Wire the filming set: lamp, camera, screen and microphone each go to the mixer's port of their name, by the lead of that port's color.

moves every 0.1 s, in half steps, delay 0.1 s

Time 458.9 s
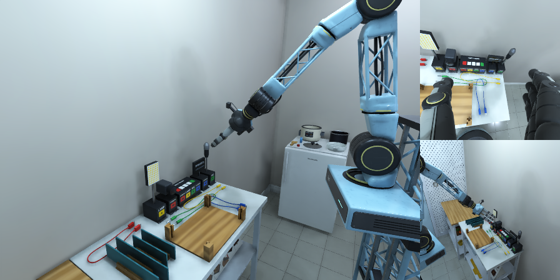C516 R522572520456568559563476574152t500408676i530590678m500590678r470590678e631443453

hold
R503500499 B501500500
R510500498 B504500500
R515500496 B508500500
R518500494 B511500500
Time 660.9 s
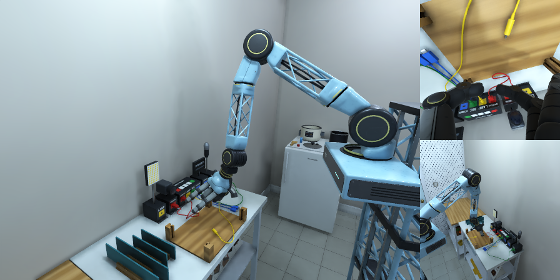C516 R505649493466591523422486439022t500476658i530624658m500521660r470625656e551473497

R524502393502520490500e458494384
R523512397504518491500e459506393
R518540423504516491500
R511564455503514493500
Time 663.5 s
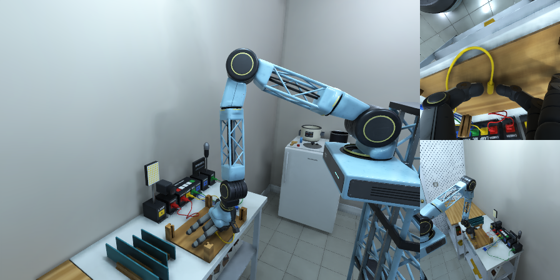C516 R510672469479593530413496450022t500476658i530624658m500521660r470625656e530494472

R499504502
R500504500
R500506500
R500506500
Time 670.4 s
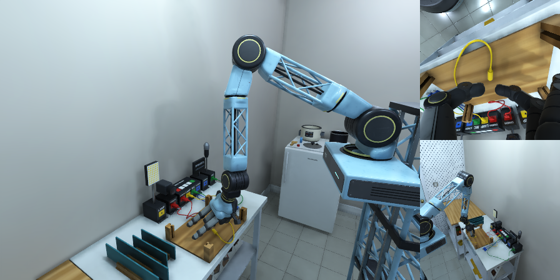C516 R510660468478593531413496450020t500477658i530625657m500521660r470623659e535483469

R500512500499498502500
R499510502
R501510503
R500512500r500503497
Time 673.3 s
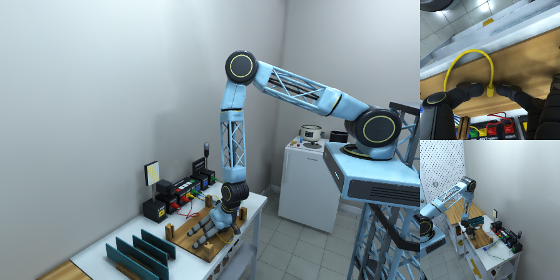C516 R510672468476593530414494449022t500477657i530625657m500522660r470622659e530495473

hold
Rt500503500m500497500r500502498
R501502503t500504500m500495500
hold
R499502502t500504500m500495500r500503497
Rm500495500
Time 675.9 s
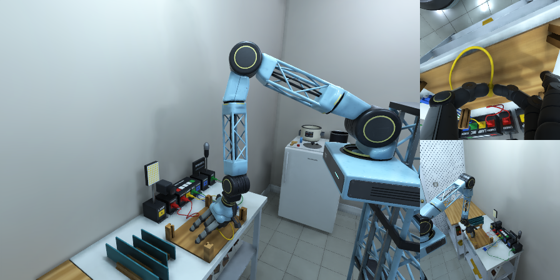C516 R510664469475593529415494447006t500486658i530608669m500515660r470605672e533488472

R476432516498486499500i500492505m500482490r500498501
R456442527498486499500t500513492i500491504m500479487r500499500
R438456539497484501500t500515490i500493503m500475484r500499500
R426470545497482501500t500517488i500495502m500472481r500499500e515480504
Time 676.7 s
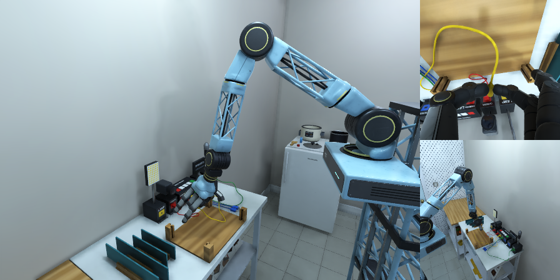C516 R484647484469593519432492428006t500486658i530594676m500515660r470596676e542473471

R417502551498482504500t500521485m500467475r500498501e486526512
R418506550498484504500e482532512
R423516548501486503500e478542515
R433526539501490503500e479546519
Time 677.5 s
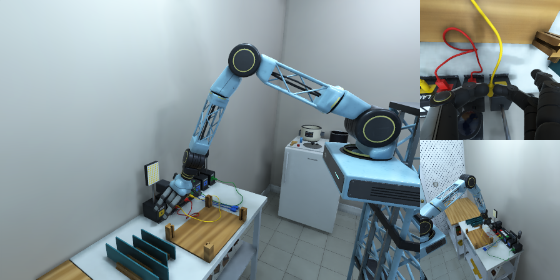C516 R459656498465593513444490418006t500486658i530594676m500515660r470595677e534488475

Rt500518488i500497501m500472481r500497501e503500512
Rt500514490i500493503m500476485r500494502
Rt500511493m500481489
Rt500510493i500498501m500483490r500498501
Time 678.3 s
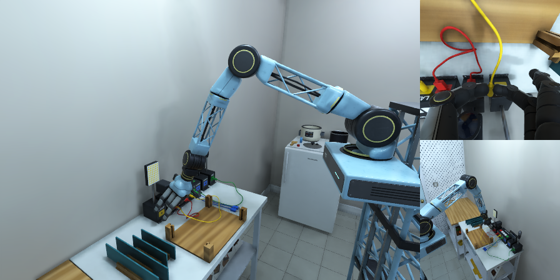C516 R458657497464592513444490418006t500486658i530592678m500515660r470592677e533489475

R480528472
R482524477498500499500i500502499r500501499
R484520482
R486516487
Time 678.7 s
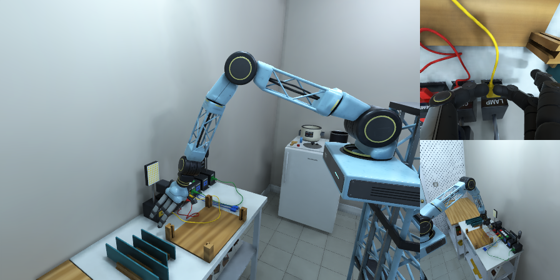C516 R454663492465593512444489418006t500486658i530594676m500515660r470593677e529495469

R488514497
R490510502
hold
hold
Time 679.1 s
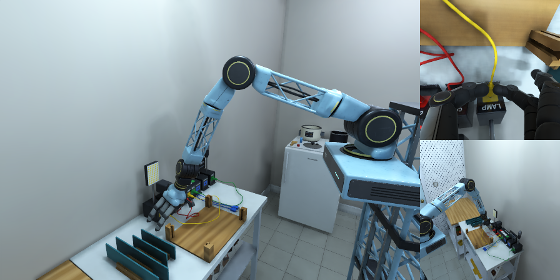C516 R452665491465593512444489418006t500486658i530594676m500515660r470594676e528498467

hold
hold
hold
R497502501
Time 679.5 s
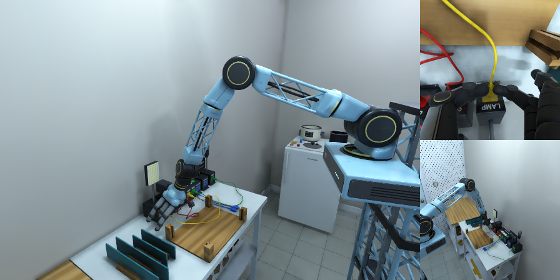C516 R452665491465593512444489418006t500486658i530594676m500515660r470594676e528498468

R497502503
R497502503
R497502503
R497502503
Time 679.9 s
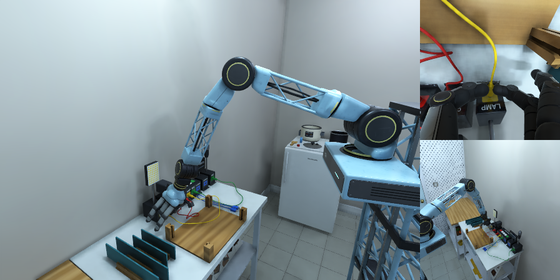C516 R451665492464593512444489418006t500486658i530594676m500515660r470594676e528498467

R497502503
hold
R499500502
R497500503
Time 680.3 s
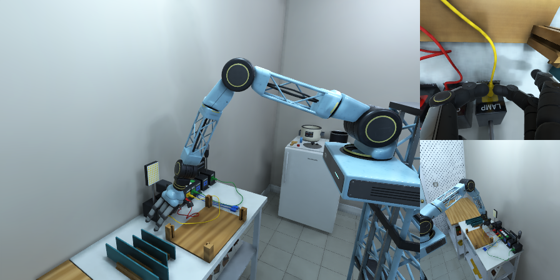C516 R451666492464593512444489418006t500486658i530594676m500515660r470594676e527499467

hold
R497500501
R497500503
R497500503
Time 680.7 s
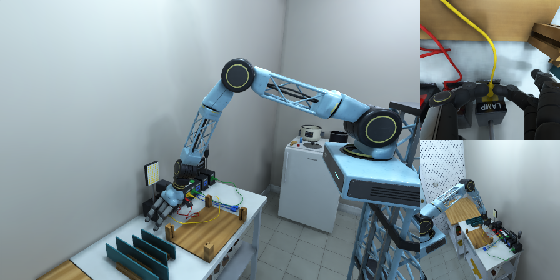C516 R450666493465593512444489418006t500486658i530594676m500515660r470594676e527500466

R497500503
R496498505
R496498505t500511493m500482489r500501500
R496498505t500513491m500478486
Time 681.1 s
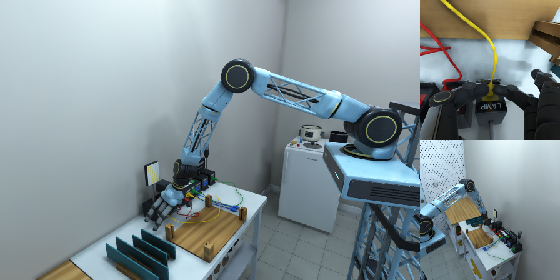C516 R449666493465593512444489418006t500486658i530594676m500515660r470594676e527500466

R496500505t500515490m500475484
Rt500517488m500472481
R500498500t500519486m500469478
hold
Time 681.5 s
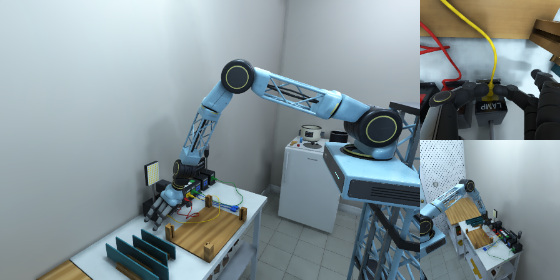C516 R449666493465593512444489418006t500486658i530594676m500515661r470595676e527500466

hold
hold
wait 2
R504498502501500498500t500521485m500467475
R503498503
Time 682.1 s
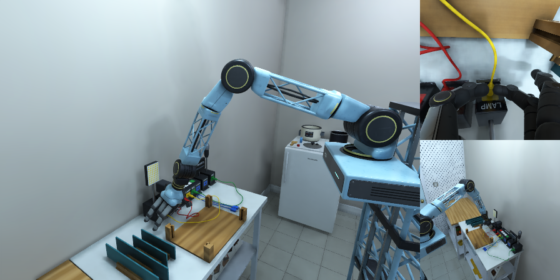C516 R449666493465593512444489418006t500486658i530594676m500515661r470595676e527500464

R501498503
R499496502t500521484
R497496501
R496498500
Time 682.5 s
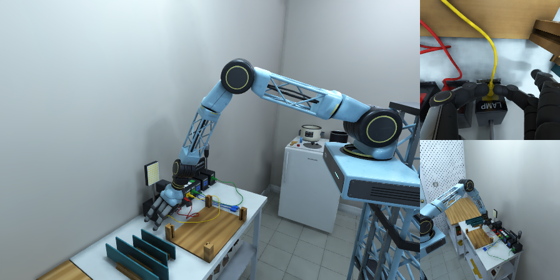C516 R449666493466593512444490418006t500486658i530594676m500515661r470595676e526500463

R493500501
R492502503
R494500504
R493498506
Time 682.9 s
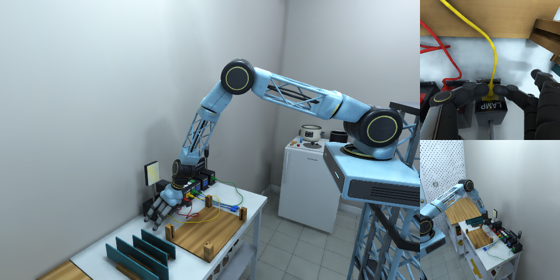C516 R449666493466593512444490418006t500486658i530594676m500515661r470595676e526501462

hold
hold
R497498503
hold
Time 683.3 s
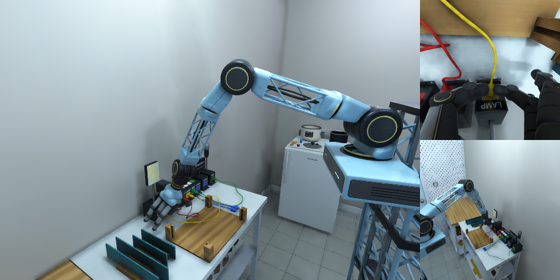C516 R448666494465593512444490418006t500486658i530594676m500516661r470595676e526501462

hold
R500500500
hold
hold
hold
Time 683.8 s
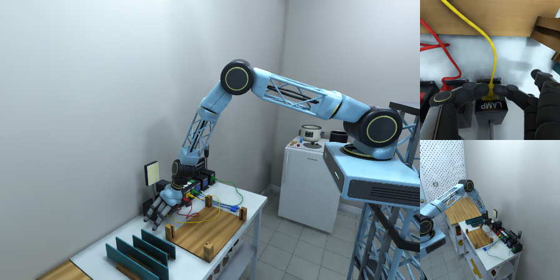C516 R448666494465593512444490418006t500486658i530594676m500516661r470595676e526501463

Rt500518487m500470479
Rt500508495m500486493
R500498500t500499500m500499500
Rm500501500
R499498502t500499500
Rt500499500m500502500
Rt500497500m500503500
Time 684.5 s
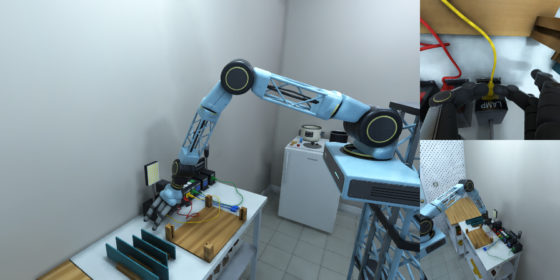C516 R448666494465593512444490418008t500485658i530594676m500516661r470595676e526501463

Rt500495500m500505500
Rt500495500i500506497m500503500r500505497
Ri500518491m500500499r500516491
Ri500520489r500520488
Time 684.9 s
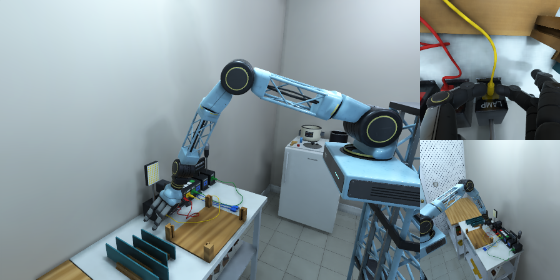C516 R448666494465593512444490418016t500481658i530597675m500520661r470597675e526501463

R506500496i500516490r500519488
R509502493i500513490m500499500r500515489
R515504491i500510492m500499500r500509493
R520506489i500508494r500506495
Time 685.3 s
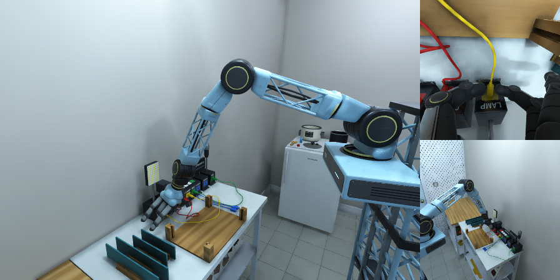C516 R450666493465593512444490418016t500480658i530618662m500519660r470620661e526500464

R521506487
R518506488i500502498r500502498
R512506492
hold
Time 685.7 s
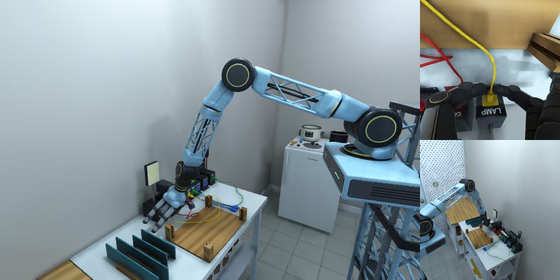C516 R453667491465593512444490418015t500480658i530624657m500518660r470624657e527499467

Rr500501500
hold
Rt500501500m500499500
Rt500504500m500495500
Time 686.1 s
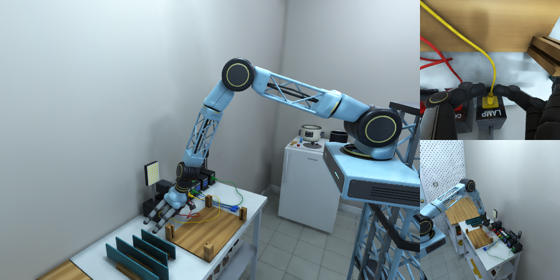C516 R454668490465593512444490418015t500480658i530624657m500518660r470625656e527499468

Rt500505500
Rm500495500
Rt500504500m500495500
Rt500504500m500495500
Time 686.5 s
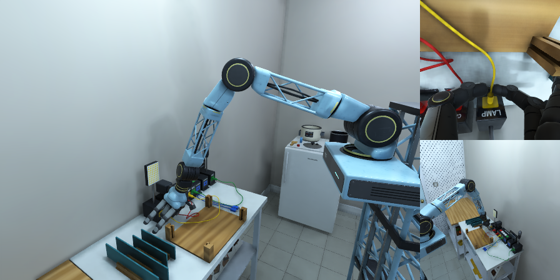C516 R454668490465593512444490418006t500484658i530624657m500514660r470625657e527499468

Rt500504500m500495500
Rt500504500m500494500
Rt500505499m500494499
Rt500505499m500498499
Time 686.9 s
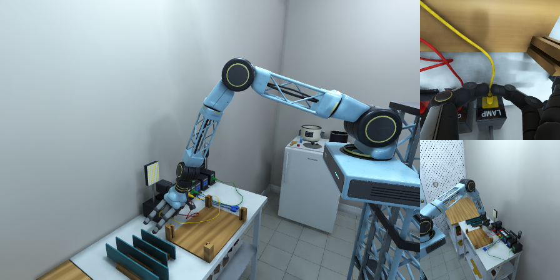C516 R454668490465593512444490418000t500487659i530624657m500510661r470625657e527499468

Rt500507495i500498502m500488493r500499501
Rt500515489i500494505m500476483r500495504
Rt500521483i500493506m500466472r500492507
Ri500492506r500492507
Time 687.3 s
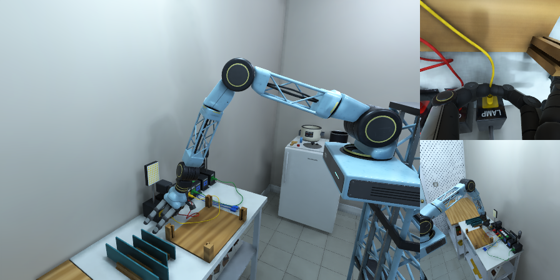C516 R454668490465593512444490418000t500490657i530620661m500507659r470620661e527499468

Ri500492506r500492506
Rt500520486i500492506m500469475r500492506
Ri500492505r500492505
R498498504i500492505r500492505
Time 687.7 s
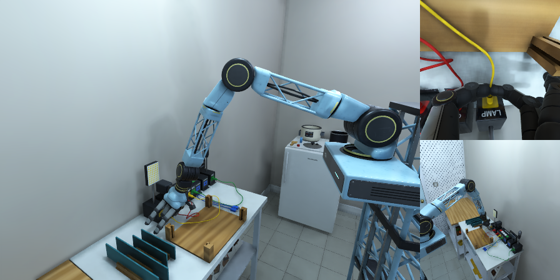C516 R454668490465593512444490418000t500490657i530611668m500507659r470611668e527499468

R494498508i500492505m500468475r500493504
R492498509i500492505r500493504
R488496508i500492504r500494503
R486496507t500519486i500493503m500469475r500494503
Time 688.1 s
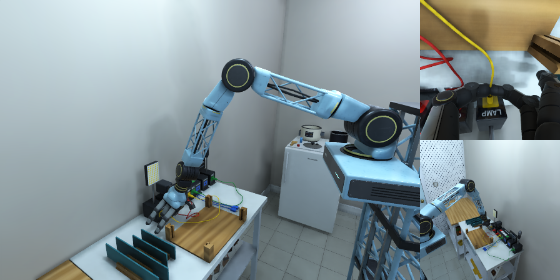C516 R453667491466593512444490418000t500490657i530601674m500507659r470602673e527500467

R483498508t500517488i500495502m500471479
R484502513t500515490i500499501m500474482r500497501
R483502514t500513492i500502499m500477485r500499500
R484500517t500511493i500504498m500480488r500503498
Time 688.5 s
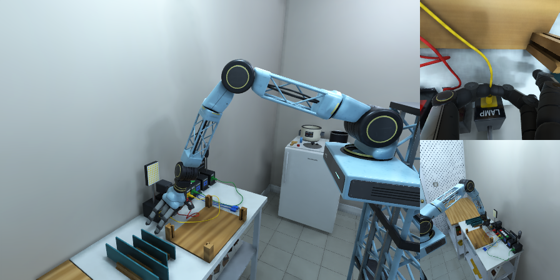C516 R452668491466593512444490418000t500490657i530597675m500507659r470598675e526501465

R483500519t500509495i500506497m500483491r500506497
R485498520t500507496i500507496m500487493r500508496
R485496520t500505498i500508495m500491496r500508496
Rt500503499i500508495m500494498r500508495
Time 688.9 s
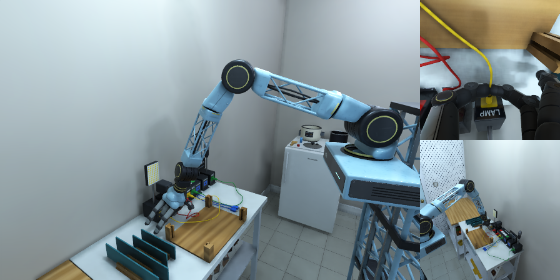C516 R452668491465593512444490418000t500490657i530605671m500507659r470606671e527501466

Rt500502500i500509495m500495499r500508495
R484498517i500508495r500507495
Ri500506496r500506496
hold
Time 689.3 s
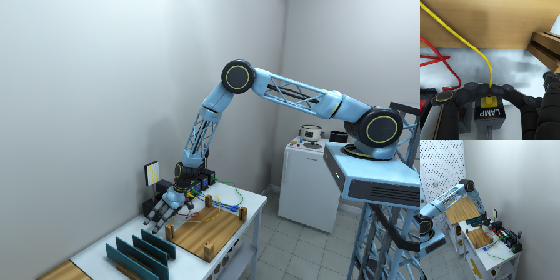C516 R452668491465593512444490418000t500489657i530615665m500507659r470614665e527501466

Ri500503498m500495498r500503498
hold
R492498514t500500499i500502498m500498499r500502498
R499498508t500494500i500504496m500506500r500505496
R501498507t500489502i500507494m500512501r500507494
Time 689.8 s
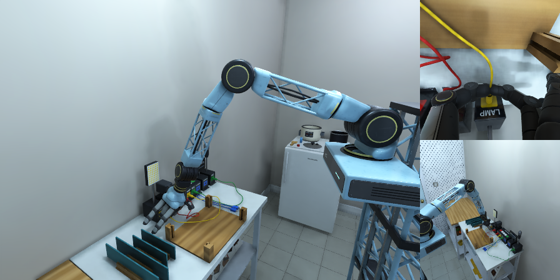C516 R452668491465593512444490418000t500488657i530618662m500510659r470618662e527500467

Rt500489501m500511501r500506495
Rm500509501
Rm500505500
R501490498m500501500r500501499
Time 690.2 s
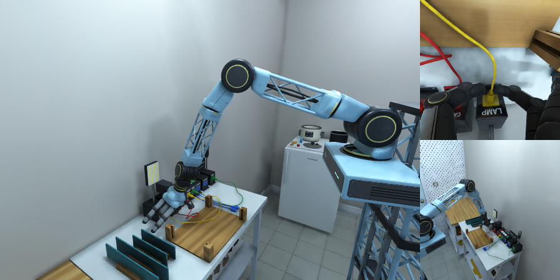C516 R452668492465593512444490418020t500478658i530624657m500521660r470624658e527500467

R501478498
R503464497
R508456497
R511446494
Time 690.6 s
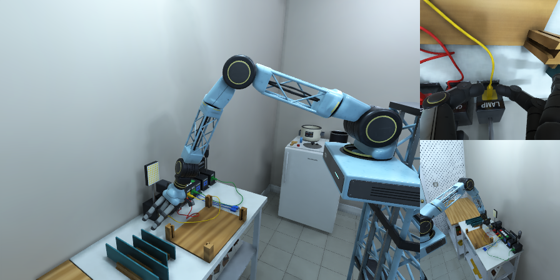C516 R453661491465593512444490418021t500477658i530624657m500521660r470625657e529494464

R515442491
R509456493
hold
hold
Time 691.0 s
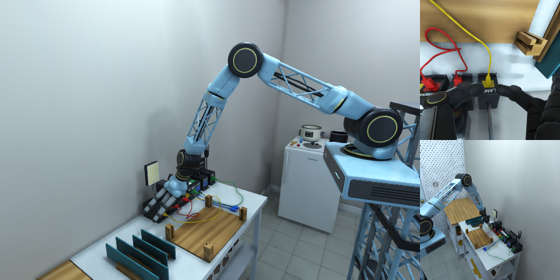C516 R455652490465593512444490418021t500477658i530624657m500521660r470625657e532487461

hold
R522478490t500499500m500501500
R546458483t500496500m500504500
R566458498498506499500t500492500m500508500
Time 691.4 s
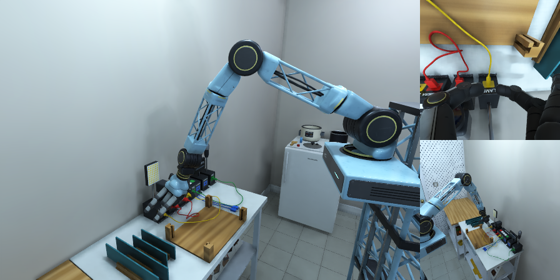C516 R459648488465593512444490418022t500476658i530624657m500522660r470625657e535481462

R575474519494514498500t500489501m500510500
R564488528491524496500t500488502m500511501
R552494527487532494500t500489505m500511506
R543498521485536494500e498492460
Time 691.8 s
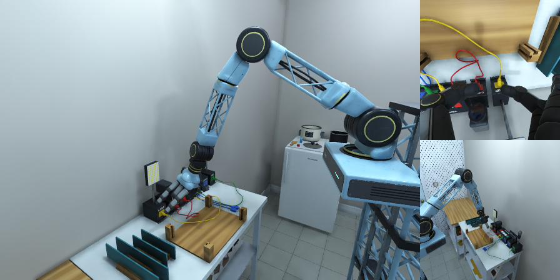C516 R473645493469594512431486429047t500464660i530624657m500534662r470625657e540474469

R538498518488536493500e491498444
R536498522488538493500e487502434
R539498521488538493500e487506434
R535500519490538493500e486510435
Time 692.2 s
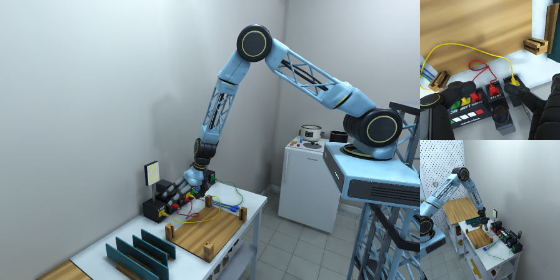C516 R481644497476597510414484451056t500460663i530624657m500539666r470625657e539473458

R533500519492538492500e486514442
R533500519492538492500e488516447
R533500519492538492500t500500501e488518451
R532500518492536492500e488518456
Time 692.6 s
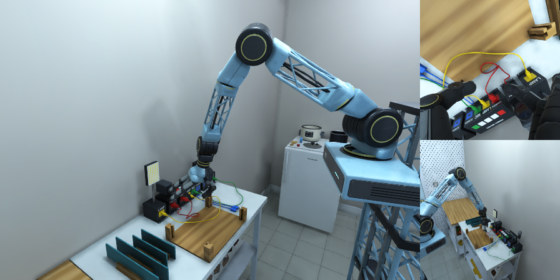C516 R488644501483598510403486478055t500460663i530624657m500539666r470625657e537476448

R530498517492536492500t500499501e488518462
R532500518494538493500e489520465
R532500518494538493500
R530500515497536492500
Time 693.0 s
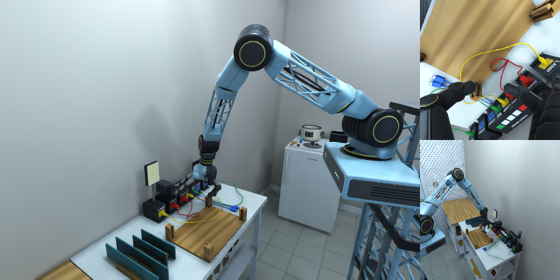C516 R494644504490599509401490506056t500459664i530624657m500539666r470625657e535480442

R530500517497538492500
R528500516497538492500
R527500518497538492500e489526476
R530500517499538493500e488528473
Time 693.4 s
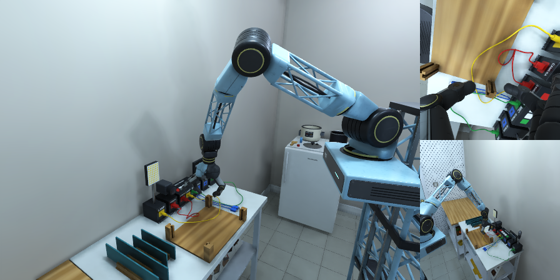C516 R500643508498600508406495534056t500459664i530624657m500539666r470625657e533484437

R530500515499538491500
R528498516499536491500
R528500516499536491500
R527500518501538494500
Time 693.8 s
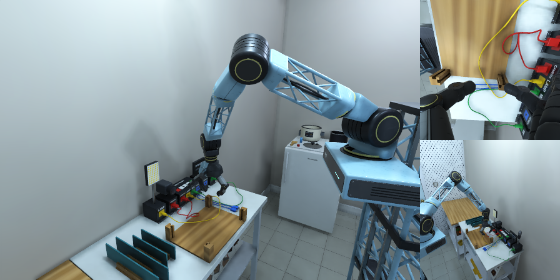C516 R507643511506600507419501558056t500459664i530624657m500539666r470625657e530489433

R530500517501538492500
R530500517503538493500e489530485
R529498519503538493500e489532485
R530500517504536491500
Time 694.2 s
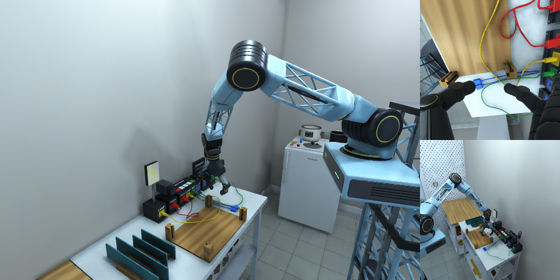C516 R513643515512599506439503579056t500459664i530624657m500539666r470625657e528495430

R532500518504536491500
R532500518506536492500
R532498518506538492500
R532498518506538492500e490534493
